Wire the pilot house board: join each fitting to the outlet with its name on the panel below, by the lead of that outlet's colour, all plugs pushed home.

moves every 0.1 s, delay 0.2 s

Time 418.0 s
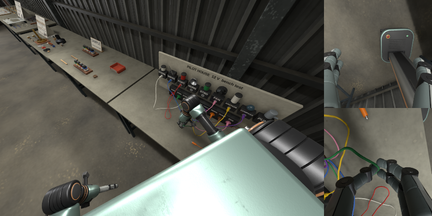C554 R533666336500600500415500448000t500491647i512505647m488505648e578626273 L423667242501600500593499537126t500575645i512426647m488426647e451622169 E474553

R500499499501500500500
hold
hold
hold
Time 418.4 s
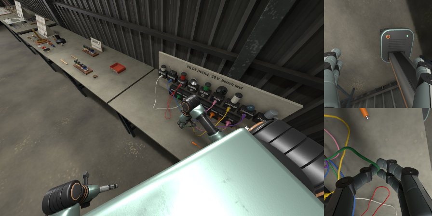C554 R534666335500600500415500448000t500491647i512505647m488505648e578626272 L423667242501600500593499537126t500575645i512426647m488426647e451622169 E474553

hold
hold
hold
hold
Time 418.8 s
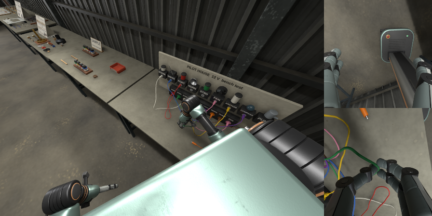C554 R534666335500600500415500448000t500491647i512505647m488505648e578626272 L423667242501600500593499537126t500575645i512426647m488426647e451622169 E474553

hold
hold
hold
hold
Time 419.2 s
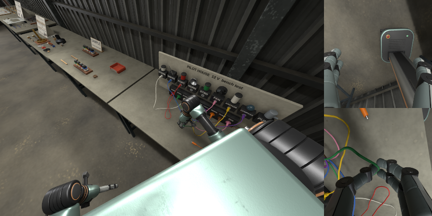C554 R534666335500600500415500448000t500491647i512505647m488505648e578626272 L423667242501600500593499537126t500575645i512426647m488426647e451622169 E474553

hold
hold
hold
R496503503
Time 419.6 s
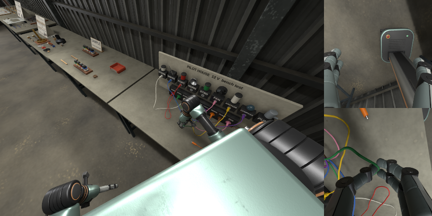C554 R534666335500600500415500448000t500491647i512505647m488505648e578626272 L423667242501600500593499537126t500575645i512426647m488426647e451622169 E474553

R493509506500499500500
R492515506
R494520503
R501522497500499500500
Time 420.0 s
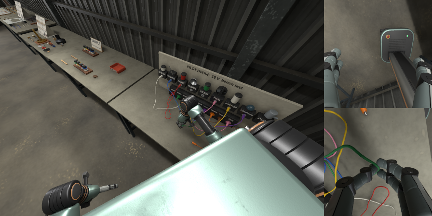C554 R532669337500600500415500447000t500491647i512505647m488505648e575627273 L423667242501600500593499537126t500575645i512426647m488426647e451622169 E474553

R508522490
R511521486500499500500
R511522485
R510522487501499500500
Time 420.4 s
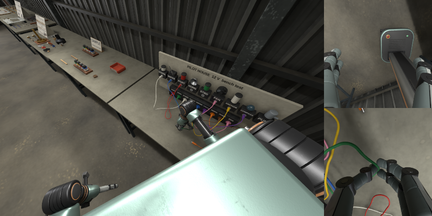C554 R533678336500600500416500446000t500491647i512505647m488505648e573628269 L423667242501600500593499537126t500575645i512426647m488426647e451622169 E474553

R508522488
R507522489500499500500
R506521490
R504517492500499500500
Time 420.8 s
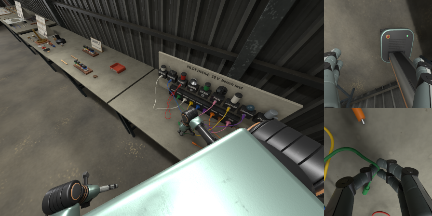C554 R537688330500600500417500445000t500491647i512505647m488505648e577627263 L423667242501600500593499537126t500575645i512426647m488426647e451622170 E474553

R503512494t500507497m500493497
R502506496t500500498i500503499m500501498
Rt500485499i500517500m500517499
Rt500476499i500526500m500527499
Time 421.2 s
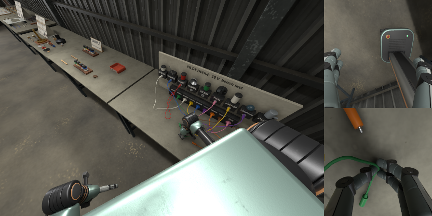C554 R538695328500600500417500444000t500491647i512505647m488505648e577627259 L423667242501600500593499537126t500575645i512426647m488426647e451622170 E474553

Rt500478500i500523501m500525500
Ri500514500
hold
hold
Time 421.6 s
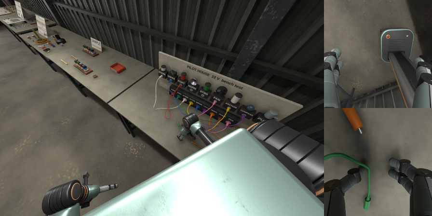C554 R538695327500600500417500444044t500469646i512529647m488529647e577627259 L423667242501600500593499537126t500575645i512426647m488426647e451622169 E474553

R501500500
R506500503
R510498507
R511489507
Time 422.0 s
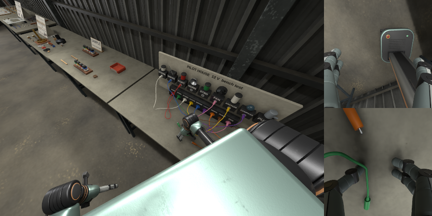C554 R539695328500600500417500444050t500466646i512533647m488533647e577627259 L423667242501600500593499537126t500575645i512426647m488426647e451622170 E474553

R509477506
R501465505
R494458506
R488461508
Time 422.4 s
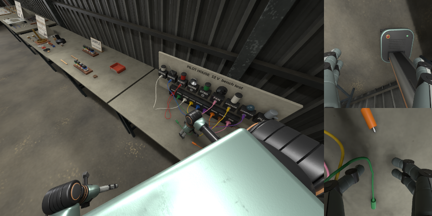C554 R543689331500600500417500444050t500466646i512533647m488533647e583624263 L423667242501600500593499537126t500575645i512426647m488426647e451622169 E474553

R487468509
R491482505
hold
hold
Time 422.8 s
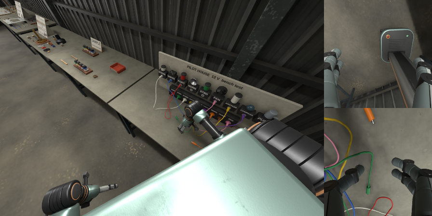C554 R538674334500600500417500444050t500466646i512533647m488533647e584624269 L423667242501600500593499537126t500575645i512426647m488426647e451622169 E474553

hold
Rt500498500i500502500m500502500
Rt500488503i500512502m500511502
Rt500477503i500526502m500526502
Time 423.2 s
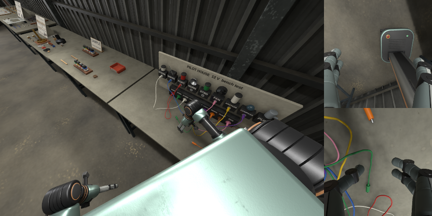C554 R538673334500600500417500444050t500466646i512533647m488533647e583624270 L423667242501600500593499537126t500575645i512426647m488426647e451622169 E474553

Rt500468500i500533500m500534499
Rt500472497i500527498m500528497
Rt500482497i500517497m500517497
Rt500491498
